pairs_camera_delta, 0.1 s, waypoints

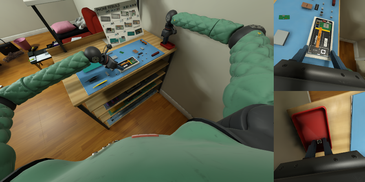R 274 -470 894, 0 55 84, -79 51 -34, 23. L -133 -191 686, 53 6 84, 62 66 -43, 75. Base. Camera 506, 0 -55 -83

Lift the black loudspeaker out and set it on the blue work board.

R: position x=-1 y=-14 z=-22 rotation rx=+0.1 ry=-0.2 rz=-0.5 | L: position x=+0 y=+4 z=+5 rotation rx=-0.4 ry=-0.6 rz=+0.4 grip=-6 | base forward=+0 left=+0 turn_left=+0.0
